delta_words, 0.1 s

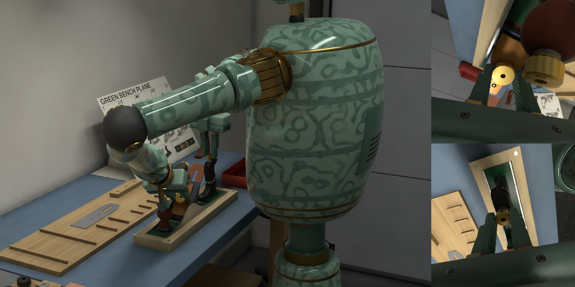R -17 575 1753, -1 100 0, 87 1 -50, 20. L -94 647 1597, 32 69 65, -94 16 30, 29. Base. Camera 1616, 0 30 95, 100 0 0

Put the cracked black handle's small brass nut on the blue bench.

R right 0 tipaway 0 close 20 L down 2 away 1 tipnear 9 ccw 18 tipright 17 close 29 B500500500
